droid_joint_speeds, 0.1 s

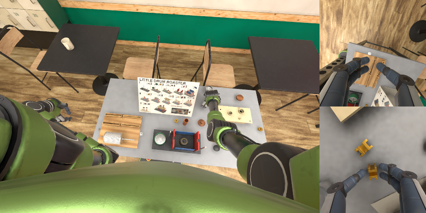R joints 9 21 42 -23 -29 -144, 590 -316 17, -4 2 -100, -89 46 5, 29, tips 0 -24 146, 12 22 146, -12 22 146. L joints 64 -1 117 31 -89 133, 306 557 283, 0 0 -100, 98 19 0, 15, tips 0 17 145, 12 -16 147, -12 -16 147. Torso joints 833. Base. Camera 93 7 1007, 40 4 -91, 10 -100 0

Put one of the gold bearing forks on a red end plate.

[0.00, 0.00, 0.00, 0.00, 0.00, 0.00, 0.79, 0.000, 0.025, 0.000, 0.000, -0.012, 0.001, 0.000, -0.027, 0.000, 0.00, 0.00, 0.00, 0.00, 0.00, 0.00, 0.88, 0.000, 0.000, 0.000, 0.000, 0.000, 0.000, 0.000, 0.000, 0.000, 0.000, 0.000, 0.000, 0.00]
